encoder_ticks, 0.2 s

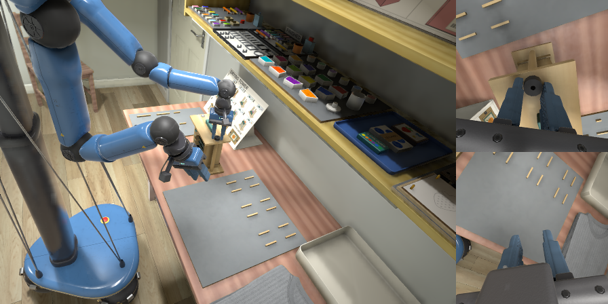R joints 36 -6 133 18 -99 -79, 420 -380 309, 53 0 -85, 65 -65 41, 31. L joints -30 44 49 0 -92 98, 594 -84 219, 0 0 -100, -93 38 0, 26. Torso joints 840. Base. Camera 173 -966 954, 37 67 -64, 92 -35 17
2461,1979,3556,2257,919,1152,31,1705,2544,2601,2050,999,3161,26,840,0,0,2048

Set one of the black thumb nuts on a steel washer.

2461,1978,3556,2257,919,1152,31,1705,2543,2603,2050,999,3161,39,840,0,0,2048
